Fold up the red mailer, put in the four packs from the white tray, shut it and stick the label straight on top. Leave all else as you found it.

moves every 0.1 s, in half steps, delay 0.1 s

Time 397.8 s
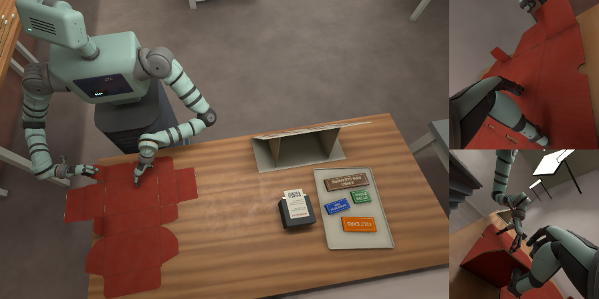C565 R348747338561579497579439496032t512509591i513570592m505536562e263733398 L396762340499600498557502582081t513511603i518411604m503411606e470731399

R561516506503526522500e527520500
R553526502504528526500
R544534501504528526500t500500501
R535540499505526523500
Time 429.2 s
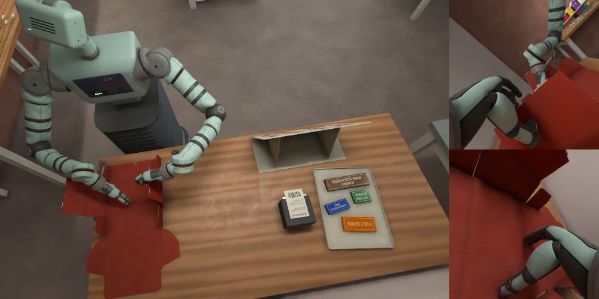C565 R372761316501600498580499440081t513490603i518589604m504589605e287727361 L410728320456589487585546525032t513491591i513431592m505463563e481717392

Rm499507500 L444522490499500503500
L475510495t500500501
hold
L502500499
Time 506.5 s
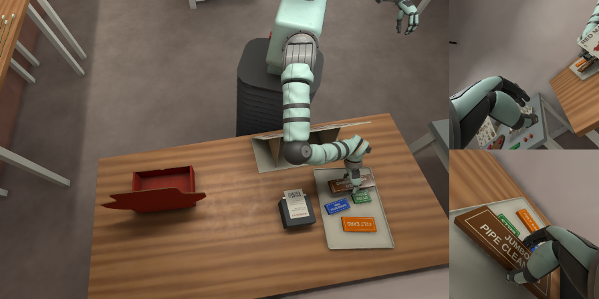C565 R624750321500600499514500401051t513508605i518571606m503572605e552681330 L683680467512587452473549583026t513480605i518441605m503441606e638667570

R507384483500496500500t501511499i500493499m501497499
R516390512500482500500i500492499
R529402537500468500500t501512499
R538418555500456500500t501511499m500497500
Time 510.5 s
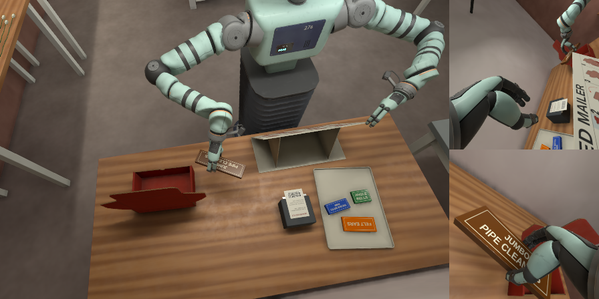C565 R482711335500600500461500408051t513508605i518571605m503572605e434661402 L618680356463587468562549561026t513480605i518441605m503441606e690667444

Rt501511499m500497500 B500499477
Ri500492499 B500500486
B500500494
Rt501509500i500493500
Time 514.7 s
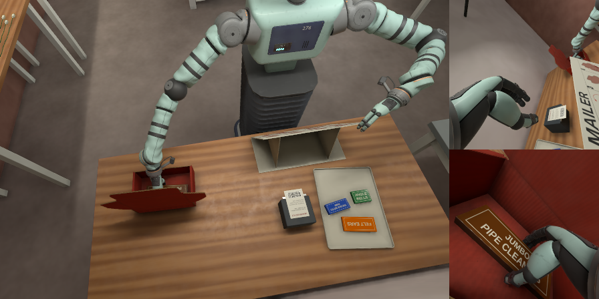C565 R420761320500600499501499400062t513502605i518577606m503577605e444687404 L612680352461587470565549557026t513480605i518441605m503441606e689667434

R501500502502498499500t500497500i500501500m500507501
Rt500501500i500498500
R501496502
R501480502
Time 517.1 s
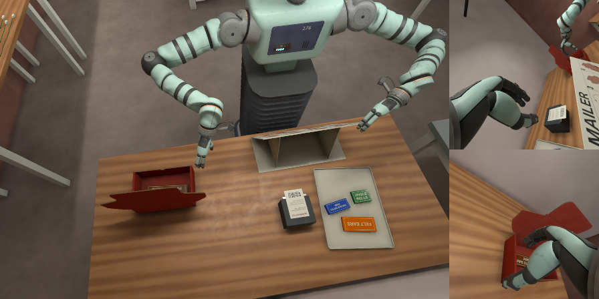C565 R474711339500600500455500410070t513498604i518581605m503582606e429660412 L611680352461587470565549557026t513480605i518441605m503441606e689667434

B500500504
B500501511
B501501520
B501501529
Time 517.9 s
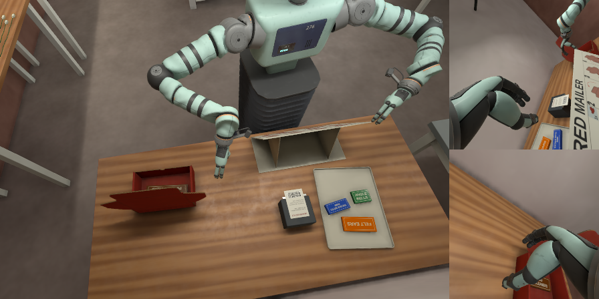C565 R493711328500600500469500405070t513498604i518581605m503582606e437660396 L627680361466587465556549566026t513480605i518441605m503441606e691667450

B501503564
B502503568
B502504573
B502504576
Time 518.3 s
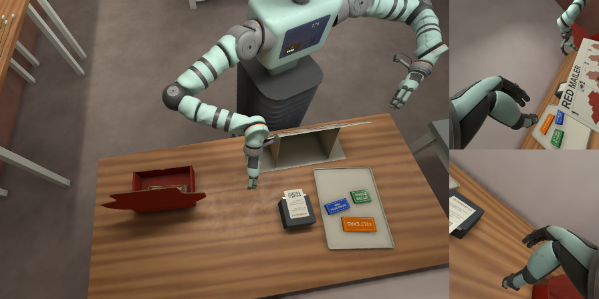C565 R522711318500600500489500401070t513498604i518581605m503582606e453660373 L647680376473587458542549576026t513480605i518441605m503441606e691667476

B502504578
B502504580
B501504580
B501504579
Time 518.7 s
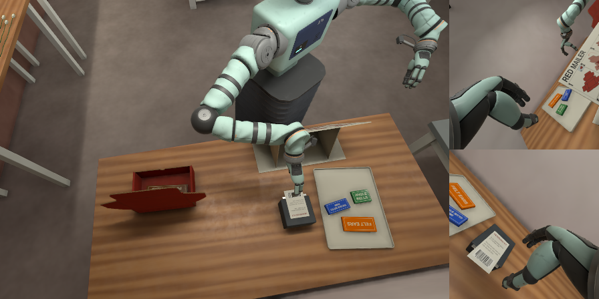C565 R559711312500600500513500401070t513498604i518581605m503582606e478660350 L666680400484587453522549584026t513480605i518441605m503441606e685667507

B502504578
B502504575
B502504572
B502503567
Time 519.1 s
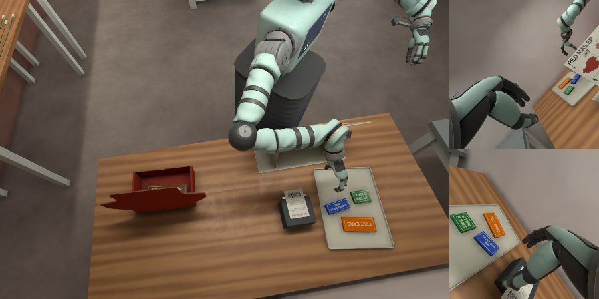C565 R594711317500600500536500407070t513498604i518581605m503582606e507660334 L677680427496587451501549587026t513480605i518441605m503441606e671667536

B501503562
B501503556
B501503549
B501502542
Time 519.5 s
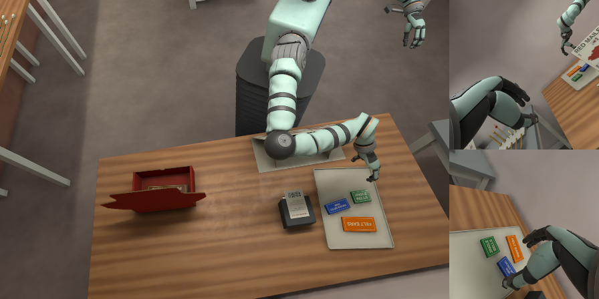C565 R621711325500600500553500415070t513498604i518581605m503582606e533660326 L682680449505587451485549586026t513480605i518441605m503441606e655667556

B501502534
B501501526
B500501517
B500500509
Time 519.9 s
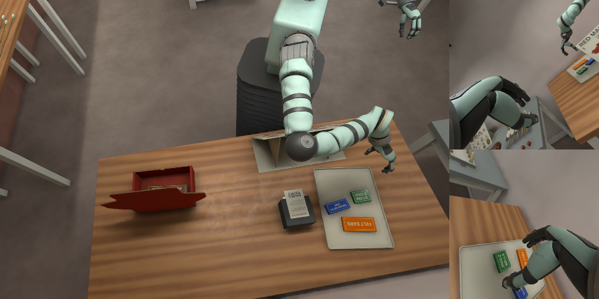C565 R635711332500600500561500421070t513498604i518581605m503582606e549660324 L684680461510587451477549584026t513480605i518441605m503441606e644667566

hold
hold
hold
hold
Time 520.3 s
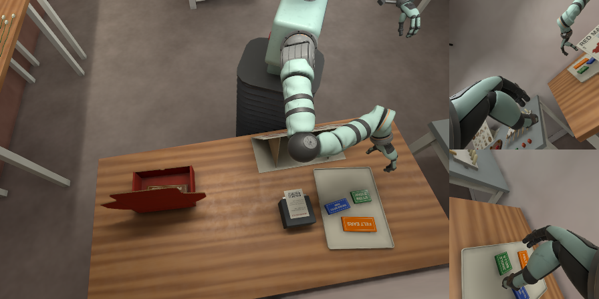C565 R635711333500600500562500421070t513498604i518581605m503582606e551660324 L683680462510587452476549584026t513480605i518441605m503441606e642667567

hold
R496504482500508500500t500499500
R493512458500518500500
R490522428500528500500
R486530404500538500500
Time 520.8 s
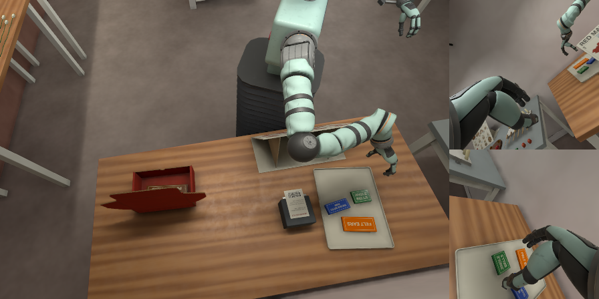C565 R635712328500600500556500417071t513498604i518581605m503582606e551660324 L683680462510587452476549584026t513480605i518441605m503441606e642667567

R485534394498542501500
R484536390498544501500
R486536389497544499500
R487540393497542499500
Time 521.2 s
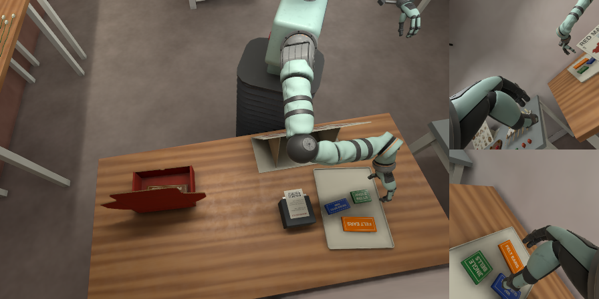C565 R632720305500600501529501404071t513497604i518581605m503582606e551663324 L683680462510587452476549584026t513480605i518441605m503441606e642667567

R488558407498538501500
R489576426498532501500
R492580456497518499500
R496576482497508499500
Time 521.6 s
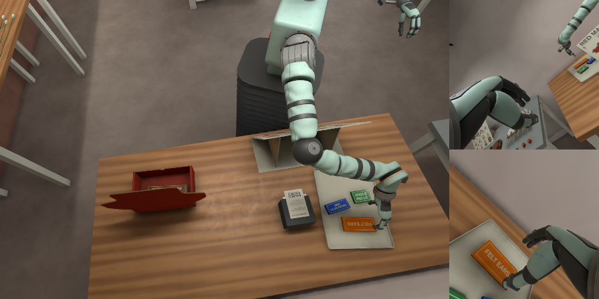C565 R630734284500600501500501400071t513497604i518581605m503582606e558673326 L683680462510587452476549584026t513480605i518441605m503441606e642667567

R497554497
R499530503
R499514503
hold
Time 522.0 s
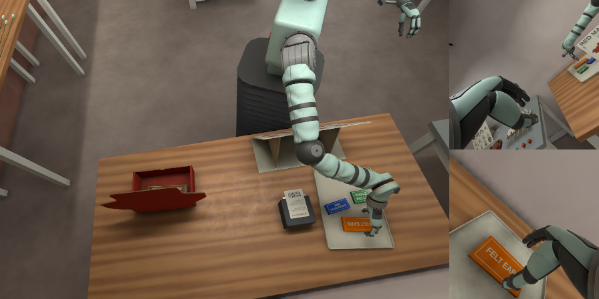C565 R629747282500600500497500400071t513497604i518581605m503582606e562679329 L683680462510587452476549584026t513480605i518441605m503441606e642666567

hold
R499496503
R499498503
R498506501
R498516501
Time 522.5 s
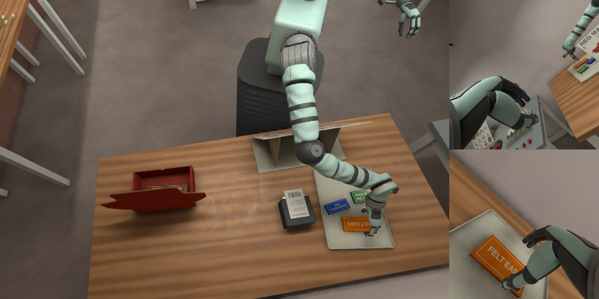C565 R629748282500600500497500400071t513497604i518581605m503582606e562680329 L683680462510587452476549584026t513480605i518441605m503441606e642666567

R499530503
R496542501
R496542501
R498534501
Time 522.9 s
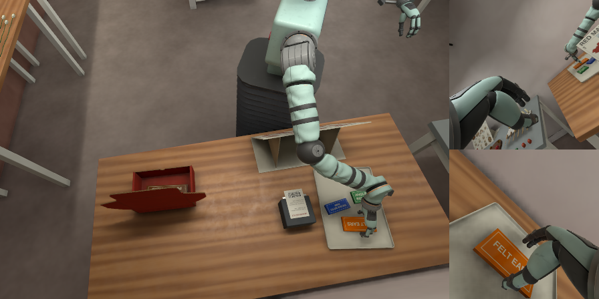C565 R629756282500600500497500400071t513497604i518581605m503582606e564684331 L683680462510587452476549584026t513480605i518441605m503441606e642667567

R498522501
R499510503t500504500i500496500m500498499
R499502503t500506500i500493500m500492499
Rt500506500m500495500
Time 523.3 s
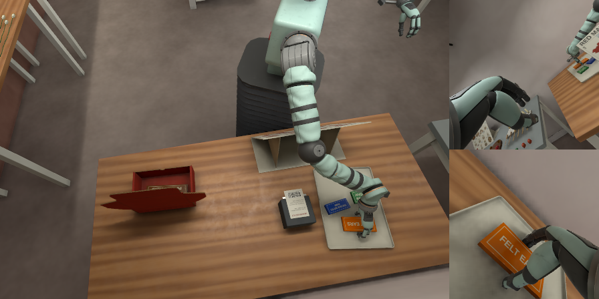C565 R629761282500600500497500400068t513500604i518579605m503581605e566687333 L683680462510587452476549584026t513480605i518441605m503441606e642666567

R498498501t500506500i500494500m500494500
Rt500503500i500497500m500499500
Rt500507500i500495500m500497500
Rt500510500i500493500m500496500
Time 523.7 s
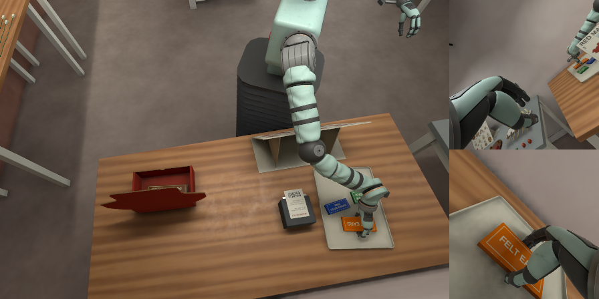C565 R629761282500600500497500400057t513504604i518573605m503575605e566687333 L683680462510587452476549584026t513480605i518441605m503441606e642667567

Rt501512500i499492500
Rt501512500i499490500m500495500
Rt501511500i499491500m500496500
Rt501510500i500492500
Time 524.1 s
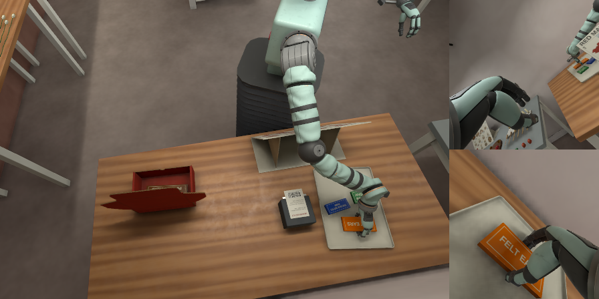C565 R629761282500600500497500400054t513506605i518572605m503573605e566687333 L683680462510587452476549584026t513480605i518441605m503441606e642667567

Rt501509500i500493500m500498500
R499494503
R499476503t501509500
R498450501
R498418501e478456476
R499390503
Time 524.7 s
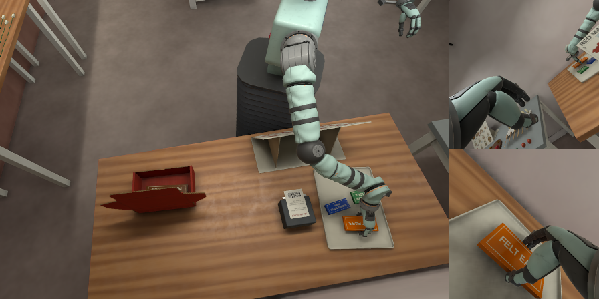C565 R629756282500600500497500400054t513506605i518572605m503573605e564684332 L683680462510587452476549584026t513480605i518441605m503441606e642667567

R498378507500496500500
R500380519500492500500
R506402553500480500500
R511426587501466502500
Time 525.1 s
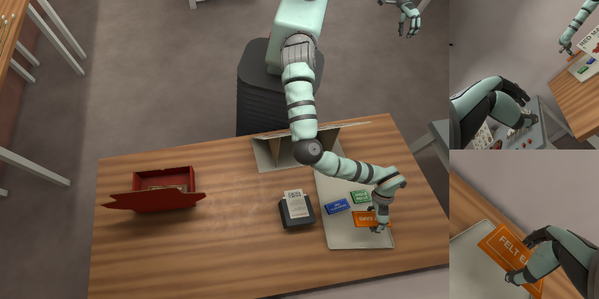C565 R629731284500600499500499400054t513506605i518572605m503573605e557671326 L683680462510587452476549584026t513480605i518441605m503441606e642667567

R511446608501458502500
R511458616502456499500t500510500i500492500m500497500
R512462618502454499500
R511464616503454501500
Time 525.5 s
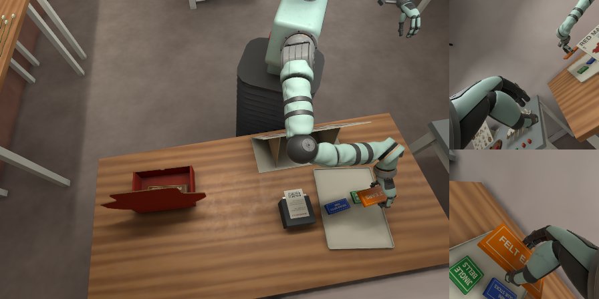C565 R632719305500600499529498404054t513506605i518572605m503573605e550663324 L683680462510587452476549584026t513480605i518441605m503441606e642667567

R510466604503458501500t501511499
R509472587502466499500t501512499i499492500
R507480563502476499500
R504486539503484501500
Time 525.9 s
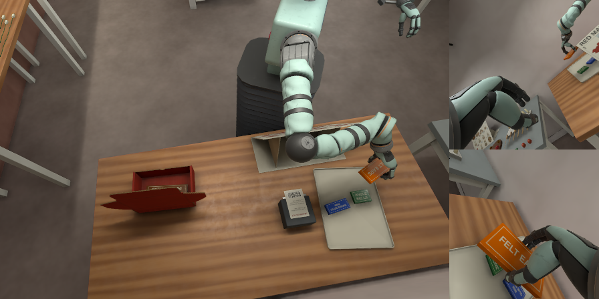C565 R634712328500600499556499417054t513506605i518572605m503573605e550661324 L683680462510587452476549584026t513480605i518441605m503441606e642667567

R501492516t501510500i500492500
R499496504t501509500i500493500m500498500
Rt501508500
hold
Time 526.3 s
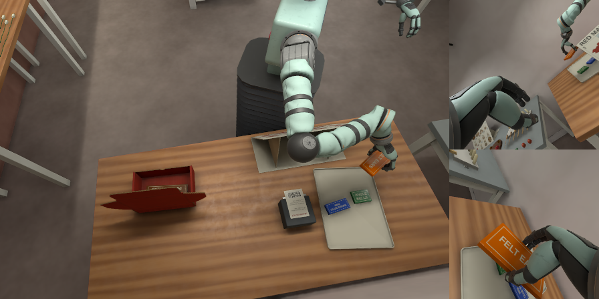C565 R635711333500600500562500422054t513506605i518572606m503573605e551661324 L683680462510587452476549584026t513480605i518441605m503441606e642667567

Rt500510500i500492500
B500500496
B500499488
Rt501511499 B499499479
